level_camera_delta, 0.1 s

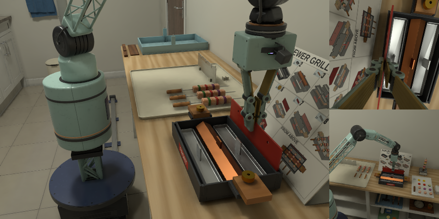R 230 370 640, 0 100 0, -98 0 -19, 3. Base. Camera 482, -1 45 89, 100 3 0

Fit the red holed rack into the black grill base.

R500507500500500500497 B500500500
